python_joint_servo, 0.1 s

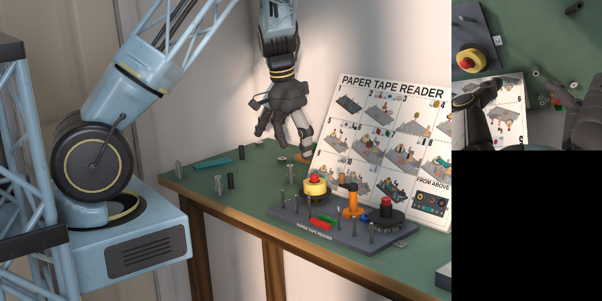R joints 14 41 53 111 -49 47 -22, 640 263 112, 10 1 -99, 5 100 2, 86, tips 0 -62 176, 30 125 157, 0 47 178, -30 125 157. Torso joints 459. Base. Camera -196 -1006 621, 43 85 -32, 87 -48 -9
arm.servo_j([0.250, 0.714, 0.917, 1.937, -0.860, 0.816, -0.378])
arm.gripper.move(0.086)
arm.move_thumb(0.000, -0.062, 0.176)
arm.move_index(0.030, 0.125, 0.157)
arm.move_middle(0.000, 0.047, 0.178)
arm.move_ring(-0.030, 0.125, 0.157)
torso.move(0.459)
base.move(0.000, 0.000, 0.000)

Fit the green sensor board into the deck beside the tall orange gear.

arm.servo_j([0.199, 0.720, 0.896, 1.921, -0.903, 0.787, -0.356])
arm.gripper.move(0.071)
arm.move_thumb(0.000, -0.052, 0.176)
arm.move_middle(0.000, 0.042, 0.178)
